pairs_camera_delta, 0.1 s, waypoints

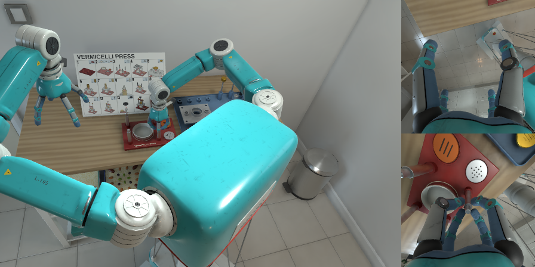R -189 -28 1189, -12 67 73, 10 74 -66, 19, tips 0 -17 123, 16 0 124, 0 15 123, -16 0 124. L -401 -69 770, -11 67 73, 67 -49 56, 126, tips 0 73 123, 73 0 123, 0 -73 123, -73 0 123. Base. Camera 973, 12 -67 -73

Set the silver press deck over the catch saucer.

R: position x=+13 y=-26 z=-12 rotation rx=+0.8 ry=+0.1 rz=-0.5 grip=+9 thumb thumb_x=+0 thumb_y=-5 thumb_z=+0 index index_x=+6 index_y=+0 index_z=+0 middle middle_x=+0 middle_y=+5 middle_z=+0 ring ring_x=-6 ring_y=+0 ring_z=+0 | L: position x=+0 y=+0 z=+0 rotation rx=+0.1 ry=+0.0 rz=+0.0 | base forward=+1 left=+0 turn_left=+0.0
